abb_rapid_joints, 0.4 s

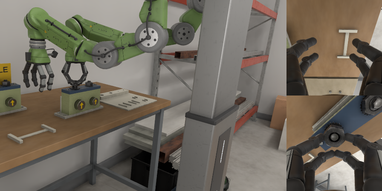R joints -40 26 38 40 133 131 -60, 496 158 155, 0 0 -100, -60 -80 0, 36, tips 19 -25 147, 18 27 147, -18 6 141, -18 -6 141. L joints 21 -4 56 63 115 154 95, 487 353 164, -1 0 -100, -100 -1 1, 70, tips 18 43 146, 18 -43 146, -18 -43 146, -18 43 147. Torso joints 836. Base. Camera -428 957 426, 54 -80 -25, -81 -58 9
T_ROB_R: MoveAbsJ [-40.4,25.7,37.8,40.3,132.7,130.8,-60.3], vmax, fine, tool0;
T_ROB_R: g_MoveTo 35.6;
T_ROB_R: Set_thumb [18.9,-25.0,146.5];
T_ROB_R: Set_index [18.4,26.6,146.7];
T_ROB_R: Set_middle [-18.4,6.3,141.1];
T_ROB_R: Set_ring [-18.4,-6.1,140.9];
T_ROB_L: MoveAbsJ [20.7,-4.3,56.1,63.1,114.5,154.2,94.6], vmax, fine, tool0;
T_ROB_L: g_MoveTo 69.7;
T_ROB_L: Set_thumb [18.4,43.0,146.2];
T_ROB_L: Set_index [18.4,-42.8,146.3];
T_ROB_L: Set_middle [-18.4,-42.7,146.3];
T_ROB_L: Set_ring [-18.4,42.9,146.8];
Set_torso [835.6];
Set_base [0.0,0.0,0.0];

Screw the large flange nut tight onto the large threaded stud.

T_ROB_R: MoveAbsJ [-40.0,32.8,26.6,44.7,132.1,131.4,-8.5], vmax, fine, tool0;
T_ROB_R: g_MoveTo 21.6;
T_ROB_R: Set_thumb [18.8,-17.4,144.7];
T_ROB_R: Set_index [18.4,13.7,143.8];
T_ROB_R: Set_middle [-18.4,14.1,143.5];
T_ROB_R: Set_ring [-18.4,-13.9,143.3];
T_ROB_L: MoveAbsJ [20.7,-4.4,56.2,63.1,114.5,154.2,94.5], vmax, fine, tool0;
T_ROB_L: g_MoveTo 69.9;
T_ROB_L: Set_thumb [18.4,43.1,146.2];
T_ROB_L: Set_middle [-18.4,-43.0,146.3];
T_ROB_L: Set_ring [-18.4,43.7,146.8];
Set_base [0.2,0.0,0.0];
